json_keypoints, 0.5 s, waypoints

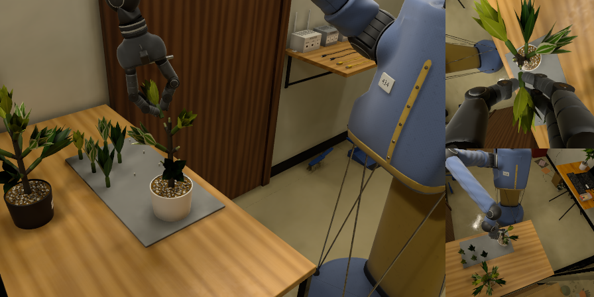R 809 -101 308, -23 12 -97, 96 -13 -25, 0, tips 0 -12 176, 15 13 178, -15 10 177. Base. Camera 1019 827 772, -33 -78 -53, -93 36 4
{"arm": {"points": [836.5, -115.1, 423.4, 798.8, -99.7, 310.1, 818.4, -102.2, 305.1], "thumb": [0.0, -11.7, 175.9], "index": [15.2, 12.8, 177.7], "middle": [-15.2, 9.7, 177.3]}, "base": [0.0, 0.0, 0.000]}

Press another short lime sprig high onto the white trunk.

{"arm": {"points": [834.9, -115.4, 414.2, 797.5, -95.0, 301.6, 816.7, -97.5, 296.5], "thumb": [0.0, -5.8, 173.7], "index": [15.2, 3.9, 174.4], "middle": [-15.2, 9.1, 177.0]}}
